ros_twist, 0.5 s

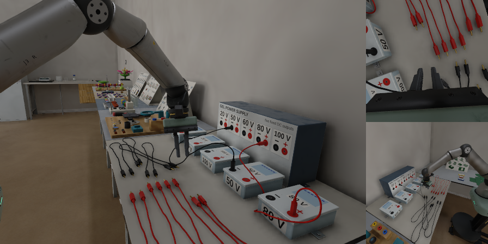R 631 63 86, -3 -25 -97, -89 45 -9, 19. Base. Camera 236 -508 375, 55 80 -25, 83 -56 3

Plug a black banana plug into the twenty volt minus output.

twist: {linear: {x: -0.071, y: 0.091, z: -0.040}, angular: {x: -0.62, y: 0.37, z: 0.13}}
gripper: {position: 0.019}
cmd_vel: {linear: {x: 0.000, y: 0.000}, angular: {z: 0.000}}
